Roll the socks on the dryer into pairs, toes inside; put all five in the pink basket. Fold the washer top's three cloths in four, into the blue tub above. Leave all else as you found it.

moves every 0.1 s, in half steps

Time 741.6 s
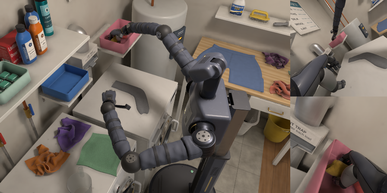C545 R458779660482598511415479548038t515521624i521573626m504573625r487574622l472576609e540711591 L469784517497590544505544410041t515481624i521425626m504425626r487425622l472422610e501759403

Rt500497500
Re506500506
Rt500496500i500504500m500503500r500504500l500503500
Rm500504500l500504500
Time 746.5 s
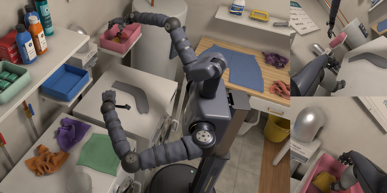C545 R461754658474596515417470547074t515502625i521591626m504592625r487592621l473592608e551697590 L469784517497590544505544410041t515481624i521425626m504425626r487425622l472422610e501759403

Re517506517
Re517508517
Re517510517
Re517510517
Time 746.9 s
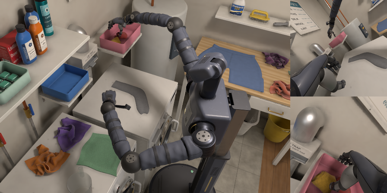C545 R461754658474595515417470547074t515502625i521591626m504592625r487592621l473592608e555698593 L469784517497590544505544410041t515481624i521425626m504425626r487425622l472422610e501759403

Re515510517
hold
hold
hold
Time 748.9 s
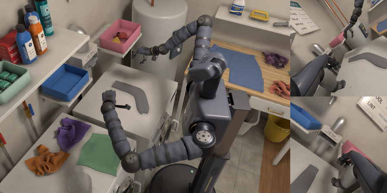C545 R503786617464592515414461534047t515517624i521578626m504580625r487578621l473580609e598696599 L469784517497590543505544410041t515481624i521425626m504425626r487425622l472422610e501759403

R513584455495506486500t500501500m500497500
R509584455495510486500t500504500i500497500m500499500r500499500l500499500e431520519
R505582458493516484500t500499500i500499500m500498500
R503582460491522485500t500504500i500497500r500499500
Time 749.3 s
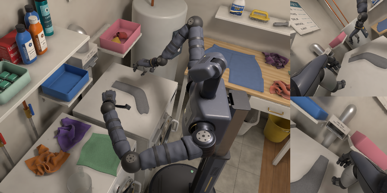C545 R506805607475596513414472543043t515519624i521576626m504577625r487577621l473579609e583701604 L469784517497590543505544410041t515481624i521425626m504425626r487425622l472422610e501759403

R503580464491524485500t500499500i500500499m500498500e429550521
R504576468491524485500i500499500m500499500r500499500l500499500e435554517
R502570474491524487500i500501500m500499500e445556516
R502562478489524487500e455552511
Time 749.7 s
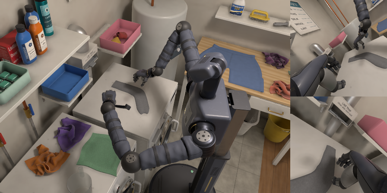C545 R507823600488599509421485560042t515518624i521575625m504576625r487576622l473578609e569713608 L469784517497590543505544410041t515481624i521425626m504425626r487425622l472422610e501759403

R501552482489524489500e460544507
R501546486491522491500e464540503
R501542490494516494500e468534500
R502536494496512496500
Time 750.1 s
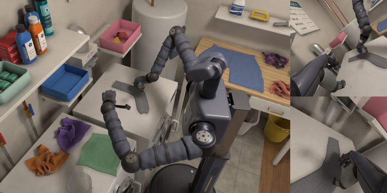C545 R507834597497600504432495573042t515518624i521575625m504575625r487576622l473578609e561722609 L469784517497590543505544410041t515481624i521425626m504425626r487425622l472422610e501759403

R502530498
R500526500t500501500i500499500r500499500
R500520500m500499500
R500514500
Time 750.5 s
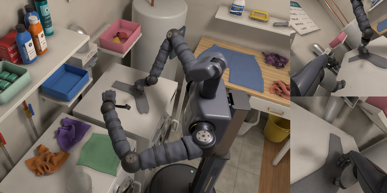C545 R507839596498600503434496575042t515518624i521575625m504575625r487575622l473578609e558727609 L469784517497590543505544410041t515481624i521425626m504425626r487425622l472422610e501759403

R500510500
Rt501503500i500497500m500497500r500497500l500497500
Rt501505500m500499500r500494500l500494500
Rt502510498i500495499m500497499l500494500
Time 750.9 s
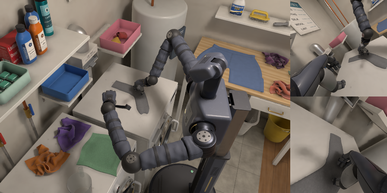C545 R507840596498600503433496575040t514519624i521574625m504573625r487572622l473575609e558727609 L469784517497590544505544410041t515481624i521425626m504425626r487425622l472422610e501759403

R502508502t502516497i500492498m500496499r500496500l500495500
hold
Rt501509499m500497500r500498500l500498500
Rt501506500i500495500m500497500r500497500l500497500
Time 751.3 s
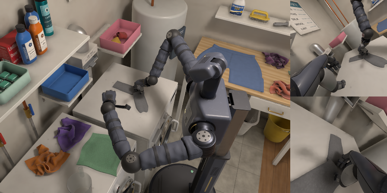C545 R507840596498600503433496575021t515533622i521568624m504570624r487568621l473570609e558728609 L469784517497590544505544410041t515481624i521425626m504425626r487425622l472422610e501759403

Rt501504500m500497500r500497500
Rt501505499i500495500m500496500r500497500l500497500
Rt501505499i500494499m500496500r500496500l500497500
Rt501505499i500494499l500497500
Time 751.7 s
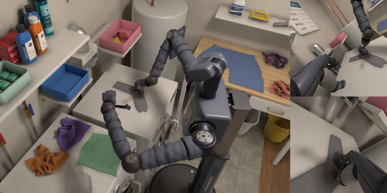C545 R507840596497600503433496574015t515535622i521565624m504566624r487564622l472567609e558728609 L469784517497590544505544410041t515481624i521425626m504425626r487425622l472422610e501759403

Rt501505499i500494499m500497500r500497500l500497500
Rt501505499m500497500r500498500l500497500
Rt501506499i500495499r500498500
Ri500495499m500497499r500498500l500498500
Ri500494499m500497499r500498500l500498500
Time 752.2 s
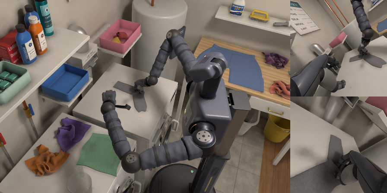C545 R507840596497600504433496575010t515538622i521562624m504563624r487560622l472562609e558728609 L469784517497590544505544410041t515481624i521425626m504425626r487425622l472422610e501759403

Rt501506498r500498500
Ri499494499m500497500l500498500
Rr500499500
Rt501506498i499494498r500499500
Rt502507498i500494498m500498499r500499500l500499500
Rr500499500
hold
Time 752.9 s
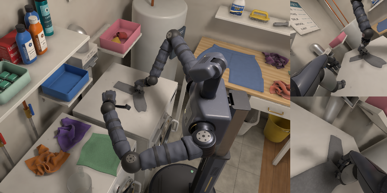C545 R507840596497600503433496575007t515539622i521561625m504560624r488557621l472559609e558728609 L469784517497590544505544410041t515481624i521425626m504425626r487425622l472422610e501759403

Rm500498500
R502502500
R502490500i500494499
R502476500r500499500
R502458500m500498499l500499500e518464497
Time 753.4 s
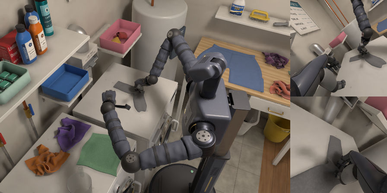C545 R507837596498600503433496575006t515539622i521560625m504560624r488557621l472559609e559726609 L469784518498590543505544410041t515481624i521425626m504425626r487425622l472422610e501759403

R502448500t501507498i499494498e520452493
R500444500m500497499r500499500e521452490
R500448498e519452489
R500458500t502507498l500499500e511458487
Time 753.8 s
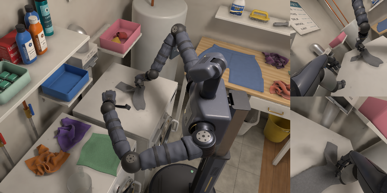C545 R507826596497600503433496574005t515539622i521559625m504559624r488556621l472558609e564715607 L469784517497590544505544410041t515481624i521425626m504425626r487425622l472422610e501759403

R500468500r500499500
R500482500t502508498
Ri500493498
hold
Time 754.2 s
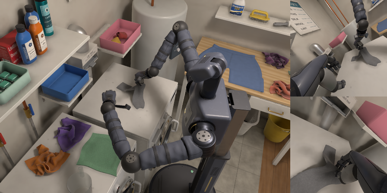C545 R507821596498600503433496575005t515540622i521560625m504559624r488555621l472557609e565711606 L469784517497590544505544410041t515481624i521425626m504425626r487425622l472422610e501759403

Rm500497499l500499500
Rr500499500
Rt501508497
R500490502502500502500
R503472508504500504500i500492498m500497499
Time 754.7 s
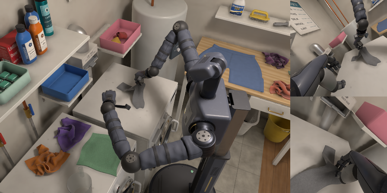C545 R507820597497600504433495574004t515540622i521560625m504559625r488554621l472556609e566711606 L469784517497590543505544410041t515481624i521425626m504425626r487425622l472422610e501759403

R503450514506498506500
R503432520511498509500e537448479
R504422524513498511500t501509497m500496499l501499500e540440471
R504414524513498511500i499492497r500499500e548438466
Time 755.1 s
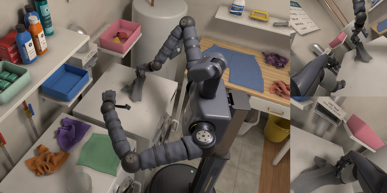C545 R508804602489599512433484573004t515540623i522559626m504558625r488554621l472556609e574700602 L469784517498590544505544410041t515481624i521425626m504425626r487425622l472422610e501759403

R504410526513498511500e553440464
R504412528513498511500e570462477
R504412532513498513500e586486492
R504414532513498513500e584494492
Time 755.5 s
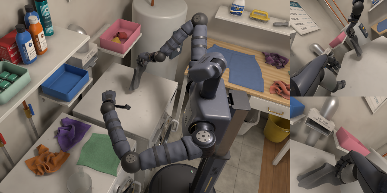C545 R508784609480596521434471569004t515540623i521559625m504558625r488553621l473555609e590691597 L469784517498590544505544410041t515481624i521425626m504425626r487425622l472422610e501759403

R502414532513500511500e580502492
R500414532513500511500e575506490
R501414534513500511500e570512493
R501414536513500511500e564522499
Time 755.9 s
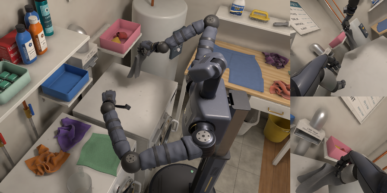C545 R508765617472591530437458566004t515540622i521559625m504558625r488553621l473555609e607692595 L469784517498590544505544410041t515481624i521425626m504425626r487425622l472422610e501759403

R501416538511500511500e556522500
R501416538511500509500e546520497
R501416538511502509500e538524501
R499416536511502511500e528518500
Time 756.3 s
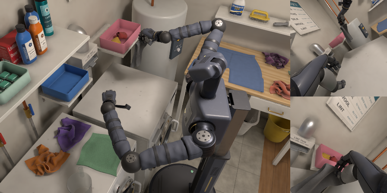C545 R508746625465586537441449563003t514540622i521559625m504558625r488553621l473555609e618697595 L469784517497590544505544410041t515481624i521425626m504425626r487425622l472422610e501759403

R497416538511502511500e523522506
R497416540513502509500e514516505
R497420542511502509500e506502498
R497420544511502509500e501492492
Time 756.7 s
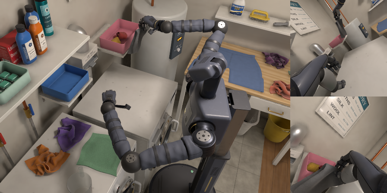C545 R507727635459580545446440559003t514540622i521559625m504558625r488553621l473555609e621700595 L469784518497590543505544410041t515481624i521425626m504425626r487425622l472422610e501759403

R495422546511502511500e498492494
R494426551511502511500
R492434553511502509500
R492446555511502509500
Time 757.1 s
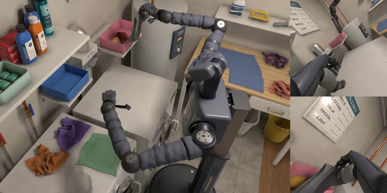C545 R505711647455573551452432554003t514540622i521559625m504558625r488553621l473555609e619698594 L469784517497590544505544410041t515481624i521425626m504425626r487425622l472422610e501759403

R490458555511502509500
R488470557509504507500
R484482557508504505500e471510520
R481490562508504505500e470516524
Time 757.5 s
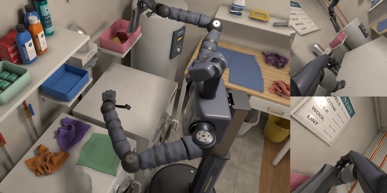C545 R502705660453567557456426551003t514540622i521559625m504558625r488553622l473555609e614700598 L469784517497590544505544410041t515481624i521425626m504425626r487425622l472422610e501759403

R475496566507502508500e462524531
R469498572507502508500
R467498575506504506500
R465498575506504504500
